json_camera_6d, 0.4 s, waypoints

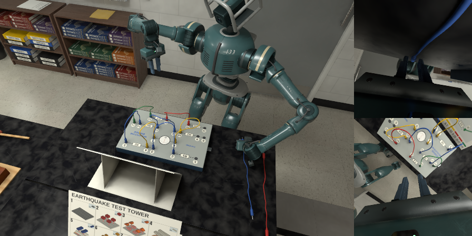R -106 -239 1195, 8 76 65, -76 46 -46, 26. L 371 130 1345, 6 -15 99, -100 -7 5, 26. Base. Camera 1883, 2 -68 -73
{"right": {"position": [-0.106, -0.239, 1.195], "rotation": [0.647, 0.456, -0.611, -0.759, 0.464, -0.457], "gripper": 0.026}, "left": {"position": [0.371, 0.130, 1.345], "rotation": [-0.065, 0.986, 0.151, -0.996, -0.073, 0.046], "gripper": 0.026}, "base": [0.000, 0.000, 0.000]}

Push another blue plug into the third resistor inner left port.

{"right": {"position": [-0.106, -0.239, 1.195], "rotation": [0.647, 0.456, -0.611, -0.759, 0.464, -0.457], "gripper": 0.026}, "left": {"position": [0.370, 0.132, 1.350], "rotation": [-0.066, 0.987, 0.150, -0.996, -0.074, 0.045], "gripper": 0.000}, "base": [0.000, 0.000, 0.000]}
